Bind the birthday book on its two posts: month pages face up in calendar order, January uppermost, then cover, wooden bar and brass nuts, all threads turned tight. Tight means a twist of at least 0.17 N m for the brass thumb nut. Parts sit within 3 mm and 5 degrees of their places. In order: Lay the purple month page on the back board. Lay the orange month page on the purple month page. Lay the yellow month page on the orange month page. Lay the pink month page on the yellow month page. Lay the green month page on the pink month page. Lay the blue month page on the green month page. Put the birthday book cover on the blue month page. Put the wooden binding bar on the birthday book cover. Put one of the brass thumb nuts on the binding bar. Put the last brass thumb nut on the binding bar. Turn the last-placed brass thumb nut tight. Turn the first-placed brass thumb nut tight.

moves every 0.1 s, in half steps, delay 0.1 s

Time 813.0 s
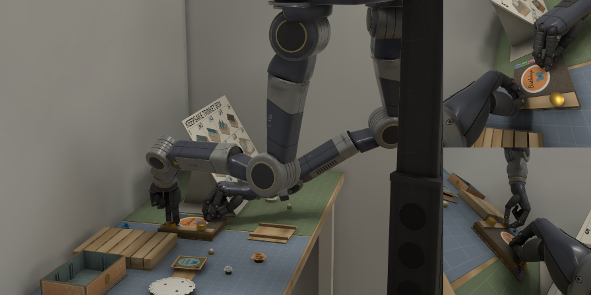C514 R485663717436575484427434482000t515550621i525552626m507554627r490541561l478540556e603607728 L460659703500600500509500400008t527458621i524437625m506434625r490460561l479460554e520608631

Lt487523503r500500502l500500502
Lt492509500r500500502
Lt498499500r500500502l500500502
Lt501495500r500500502
Lr500500502l500500502
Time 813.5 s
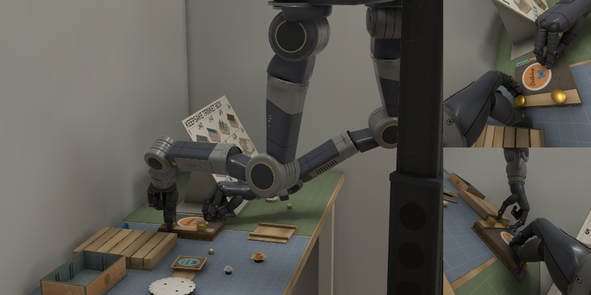C514 R485663717436575484427434482000t515550621i525552626m507554627r490541561l478540556e604607729 L459659702500600500510500400038t513481625i524429626m506429626r490460564l478461558e520608631

L501498498l501500501
L501496498
L500490500
L500482500
L500474500
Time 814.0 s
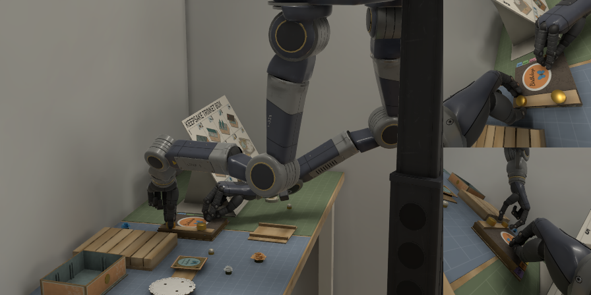C514 R485663717436575484427434482000t515550621i525552626m507554627r490541561l478540556e604607729 L459658702500600500510500400035t514478625i524429626m506429626r490460566l479461559e520608631

L501470498
L500472500
L500486500
L500496500
hold
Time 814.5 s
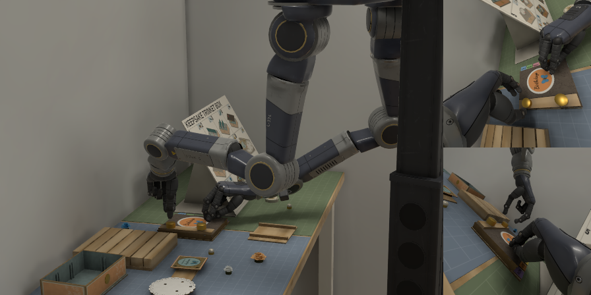C514 R485663717436575484427434482000t515550621i525552626m507554627r490541561l478540556e604607729 L459652702500600500510500400035t515478625i524429626m506429626r490460566l479461559e520608631

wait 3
L501502498
hold
L499502497
hold
hold
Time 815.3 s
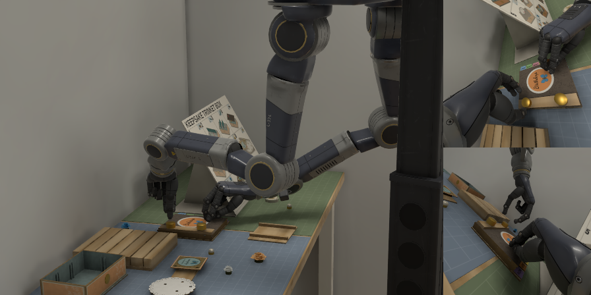C514 R485663717436575484427434482000t515550621i525552626m507554627r490541561l478540556e604607729 L459652702500600500510500400035t515478625i524429626m506429626r490460566l479461559e520608631

L502500501500460500500t501499500i500501500m500501500
L502500501500420500500t500498500
L503500499500410500500t500498500i500501500
L501498498502414501500
L500500500502416501500
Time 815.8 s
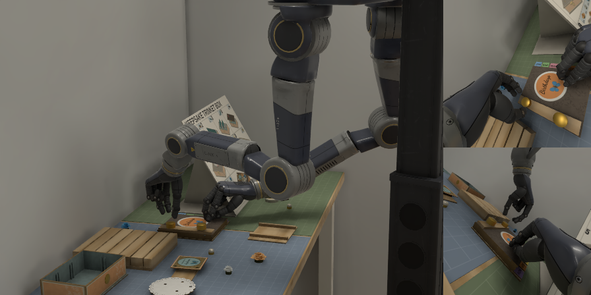C514 R485663717436575484427434482000t515550621i525552626m507554627r490541561l478540556e604607729 L459652702500600500566500425032t515476625i524430626m506430625r490460566l479461559e530610627

L500500500500418500500
L499506502499432502500
L501522503499464502500
L502534501
L503532499
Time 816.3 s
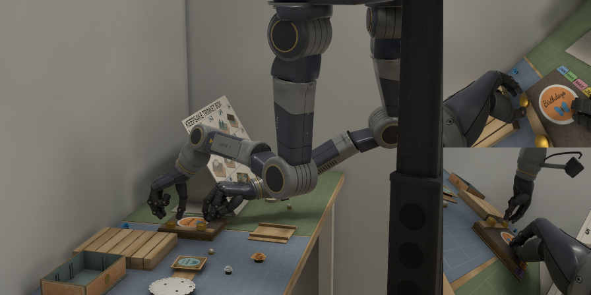C514 R485663717436575484427434482000t515550621i525552626m507554627r490541561l478540556e604607729 L459656702500600499593500463032t515476625i524430626m506430625r490460566l479461559e529610628

L501524498
hold
hold
hold
L500500500500504500500t500495500i500506500m500505500
L500500500500512500500
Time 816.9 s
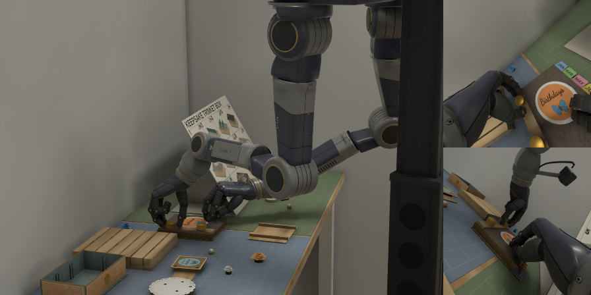C514 R485663717436575484427434482000t515550621i525552626m507554627r490541561l478540556e604607729 L459660702500600499593500463031t515476625i524430626m506430626r490460566l479461559e529610628

L501500498500538500500t500494500i500506500m500506500
L501500498501564498500t500495500i500506500m500506500
L499498497501574498500t500498500m500501500
L498498499502576501500t501488496i499507498m500506497r500500499l500500499
L498500499502576501500t502476491i498512495m500511495r500500497l500500497
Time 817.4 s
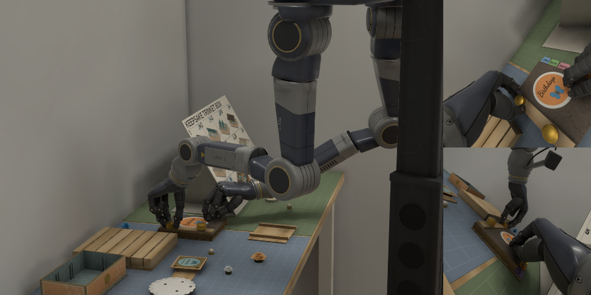C514 R485663717436575484427434482000t515550621i525552626m507554627r490541561l478540556e604607729 L459660702501600499564499424020t515471625i524437626m506436626r490460566l479461559e529610627

L498498499500572500500t502474490i498512495m500512495
L499496502500546500500t499476490i498513495m500510495r500500497l501500497
L499496502502516501500t496475490i498514495m500510495r500500497
Ll501499498
Lt494474490r500500497l500500498
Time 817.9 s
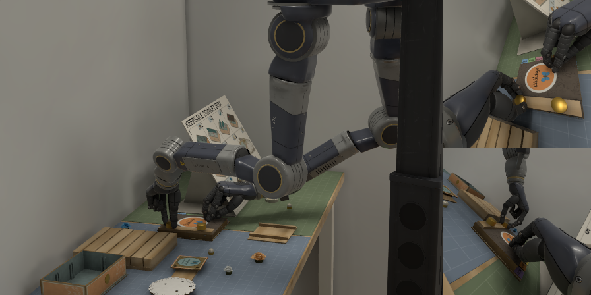C514 R485663717436575484427434482000t515550621i525552626m507554627r490541561l478540556e604607729 L459660702500600500528500404015t521468624i524438625m506438624r490460561l479460555e525609629

Lt496481493i498510497m500508497
Lt498493498i499503499m500503499r500500501l500501500
L500494500t500501500i500499500m500499500l500500501
Lt500502500i500498500m500498500
Lt500502500i500497500m500497500
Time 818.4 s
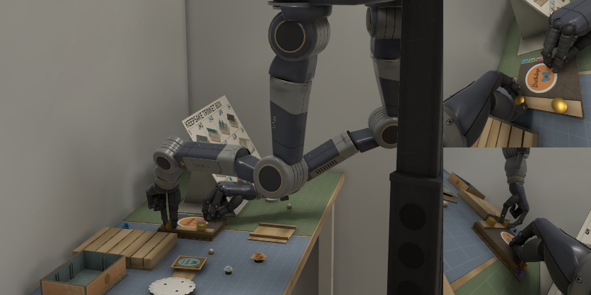C514 R485663717436575484427434482000t515550621i525552626m507554627r490541561l478540556e604607729 L459659702500600500528500404020t521471624i525436626m506437625r490460561l479460555e524609629

L501494498t499503500i500496500m500496500
L501488498t496507500i500493500m500494500r500500502l500500502
L503476499t495506500m500495500
L503462499i499497500m500496500r500500502
L506450497498496499500t497501500r500500502l500500502
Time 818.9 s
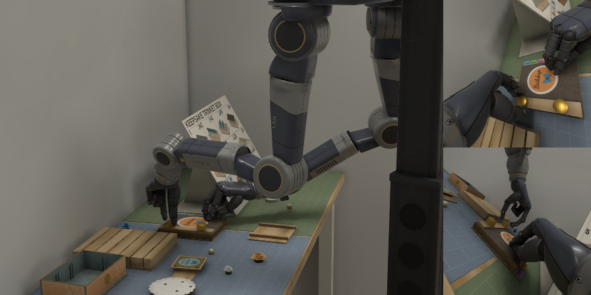C514 R485663717436575484427434482000t515550621i525552626m507554627r490541561l478540556e604607729 L459655702500600500528500404033t517477624i524429626m506430625r490460563l478460556e524609630

L514446491498492499500r500500502
L532462485500482500500r500500502
L549484476500472500500l501500501
L558496472500468500500r500500501l501500501
L558500472500466500500
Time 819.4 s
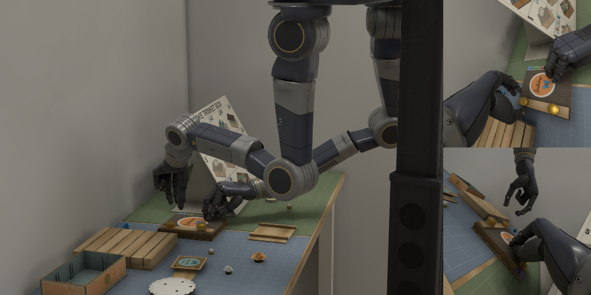C514 R485663717436575484427434482000t515550621i525552626m507554627r490541561l478540556e604607729 L467645698500600500544500410035t515478624i524429626m506429625r490460566l479461559e536610624

L555500472500466500500
L554500474500466500500
L546502481500468500500
L532502490500468500500
L509500505500470500500
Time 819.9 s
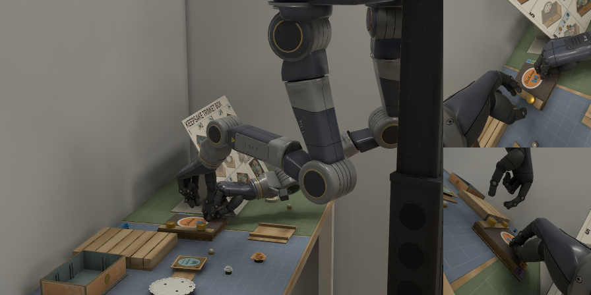C514 R485663717436575484427434482000t515550621i525552626m507554627r490541561l478540556e604607729 L481645692500600500570500429035t515478624i524429626m506429625r490460566l479461559e549607614

L493504519498472499500
L484522521498478499500
L486534518500486500500
L493524510
L497508501500498500500
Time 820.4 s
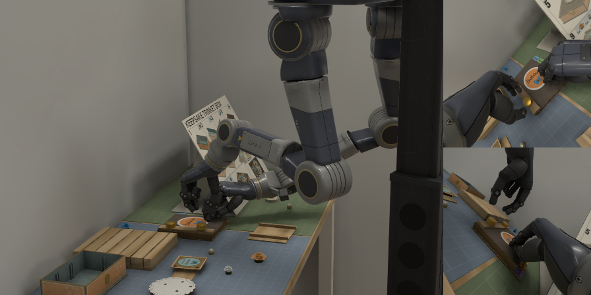C514 R485663717436575484427434482000t515550621i525552626m507554627r490541561l478540556e604607729 L480650696500600499583500444034t515478624i524429626m506429625r490460566l479461559e544608616

hold
hold
L502514501t500499500i500501500
L502526501t500495499i500503499m500502500r500500499
L501528498t500499500i500501500m500499500r499500500
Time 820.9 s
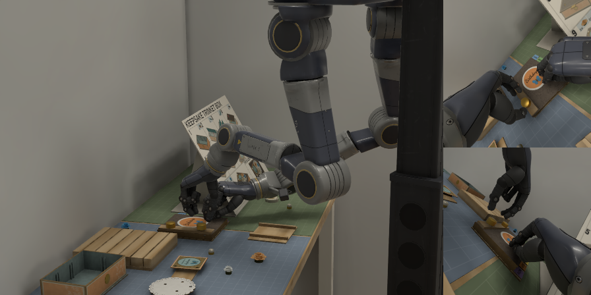C514 R485663717436575484427434482000t515550621i525552626m507554627r490541561l478540556e604607729 L480653696500600499583500444032t515477624i524430625m506429625r490460566l479461559e545608616

L499524497m500501500
L500522500r500500501
L500520500
L500512500
hold
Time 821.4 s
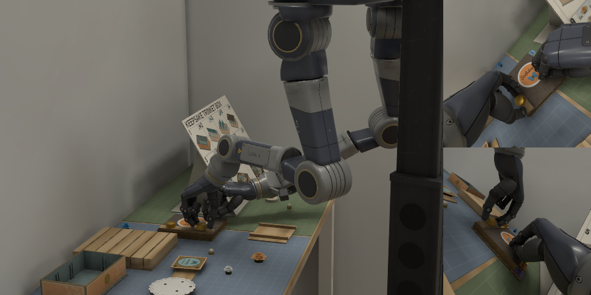C514 R485663717436575484427434482000t515550621i525552626m507554627r490541561l478540556e604607729 L480659696500600499583500444032t515477624i524430625m506430625r490460566l479461559e545608616

hold
hold
L500500500500504500500t500495500i500505500m501504500
L500500500500512500500
L500500500501536498500t500495500i500506500m500504500
L500500500501560498500t500496500m500504500
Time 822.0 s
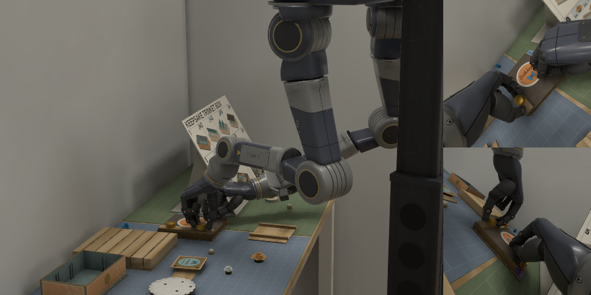C514 R485663717436575484427434482000t515550621i525552626m507554627r490541561l478540556e604607729 L480659696500600499575499434023t515472624i524435626m507433625r490460566l479461559e546608616

L499500497500570500500t500493498i499504499m500503499r500500499
L498500499500576500500t501484495i499508497m500507497r500500497l500500498
L498500499500580500500t502479492i498511496m499509496
L497498501502588501500t501482494i499509497m499508497r500500497l501500497
L497498501500598500500t501481494i499510497m500509497r500500497
